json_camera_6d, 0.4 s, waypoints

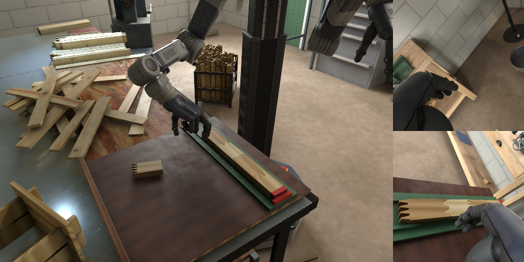R -19 6 889, 5 82 57, 98 6 -18, 72, tips 15 3 124, 24 90 125, 6 90 125, -10 40 66, -21 39 60. L 426 -155 692, 4 83 56, -19 -55 81, 96, tips 15 12 123, 21 -106 124, 4 -106 125, -13 -107 122, -28 -104 102. Base. Camera 599, -3 -83 -56
{"right": {"position": [-0.019, 0.006, 0.889], "rotation": [0.182, -0.565, 0.805, 0.982, 0.064, -0.177], "gripper": 0.072, "thumb": [0.015, 0.003, 0.124], "index": [0.024, 0.090, 0.125], "middle": [0.006, 0.090, 0.125], "ring": [-0.010, 0.040, 0.066], "little": [-0.021, 0.039, 0.060]}, "left": {"position": [0.426, -0.155, 0.692], "rotation": [-0.980, 0.138, -0.141, -0.194, -0.547, 0.814], "gripper": 0.096, "thumb": [0.015, 0.012, 0.123], "index": [0.021, -0.106, 0.124], "middle": [0.004, -0.106, 0.125], "ring": [-0.013, -0.107, 0.122], "little": [-0.028, -0.104, 0.102]}, "base": [0.000, 0.000, 0.000]}

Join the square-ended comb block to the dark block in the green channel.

{"right": {"position": [-0.110, 0.046, 0.844], "rotation": [0.852, -0.316, 0.418, 0.523, 0.461, -0.717], "gripper": 0.072, "thumb": [0.015, 0.003, 0.124], "index": [0.024, 0.090, 0.125], "middle": [0.007, 0.090, 0.125], "ring": [-0.010, 0.040, 0.066], "little": [-0.021, 0.039, 0.060]}, "left": {"position": [0.426, -0.155, 0.692], "rotation": [-0.980, 0.137, -0.141, -0.194, -0.546, 0.815], "gripper": 0.096, "thumb": [0.015, 0.012, 0.123], "index": [0.021, -0.106, 0.124], "middle": [0.004, -0.106, 0.125], "ring": [-0.013, -0.107, 0.122], "little": [-0.028, -0.104, 0.102]}, "base": [0.000, 0.000, 0.000]}
